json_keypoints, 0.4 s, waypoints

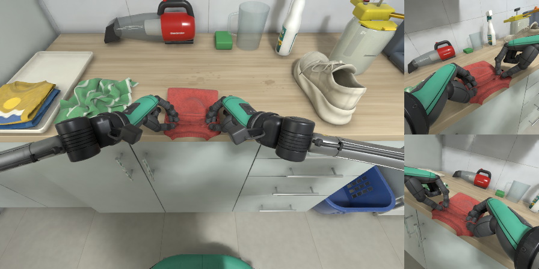R 460 -26 908, 23 51 -83, 91 19 37, 0, tips 16 41 123, 23 55 125, 6 56 124, -10 42 58, -22 41 52. L 461 80 911, 24 -52 -82, -91 18 -38, 2, tips 16 -40 123, 23 -57 125, 6 -57 125, -10 -41 62, -21 -40 56. Base. Head 0 46. Camera 131 0 1294, 61 0 -80, 0 -100 0
{"right": {"points": [432.8, -87.0, 1008.2, 450.9, -28.3, 904.7, 469.3, -24.4, 912.1], "thumb": [15.7, 40.8, 122.9], "index": [23.4, 55.5, 124.5], "middle": [6.0, 56.4, 124.4], "ring": [-9.9, 41.8, 57.6], "little": [-21.9, 40.8, 52.1]}, "left": {"points": [433.1, 141.8, 1009.2, 451.2, 81.6, 906.4, 471.5, 77.5, 914.8], "thumb": [15.7, -39.7, 123.1], "index": [23.3, -57.3, 124.9], "middle": [6.0, -56.9, 124.6], "ring": [-9.8, -40.9, 62.1], "little": [-21.4, -39.8, 56.2]}, "base": [0.0, 0.0, 0.000], "head": [0.001, 0.801]}

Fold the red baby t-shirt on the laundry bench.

{"right": {"points": [428.1, -89.8, 1012.0, 437.6, -32.4, 905.3, 472.7, -24.8, 919.5], "thumb": [14.9, 30.8, 124.4], "index": [23.4, 62.5, 125.3], "middle": [6.3, 63.0, 125.1], "ring": [-9.8, 40.6, 64.5], "little": [-20.9, 38.8, 59.1]}, "left": {"points": [429.4, 143.7, 1012.4, 437.4, 85.0, 906.1, 474.7, 77.6, 920.8], "thumb": [15.2, -28.3, 124.7], "index": [23.4, -64.2, 125.2], "middle": [6.0, -64.1, 125.4], "ring": [-9.8, -40.9, 64.1], "little": [-21.3, -39.0, 59.8]}}
